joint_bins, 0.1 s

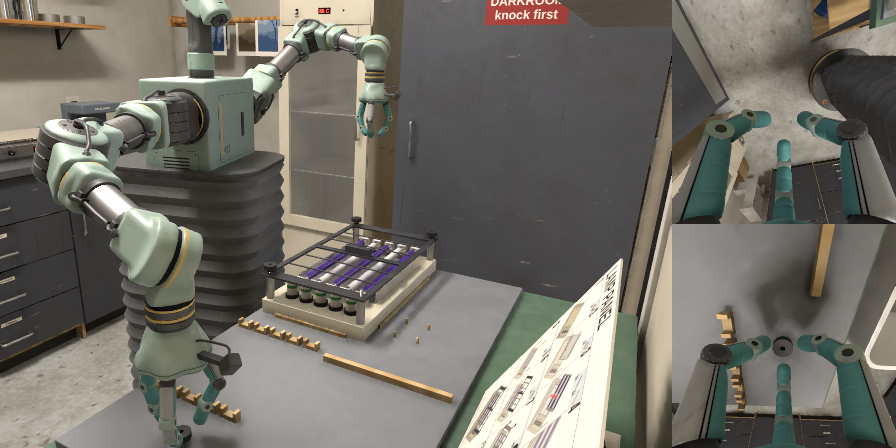R joints 91 84 -112 61 -104 85 -97, 341 -713 893, 0 0 -100, -67 -74 0, 36, tips 0 -26 147, 23 13 147, -23 13 147. L joints -21 126 24 112 -86 92 -85, 392 377 1141, 0 0 -100, 0 -100 0, 36, tips 0 26 147, 22 -13 147, -22 -13 147. Torso joints 399. Base. Camera 675 -1228 1359, -23 93 -30, 97 24 2

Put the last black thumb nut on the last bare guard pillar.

125 127 128 127 131 125 129 64 128 128 128 128 128 128 128 128 128 128 128 128 128 128 128 128 64 128 128 128 128 128 128 128 128 128 128 128 128 128
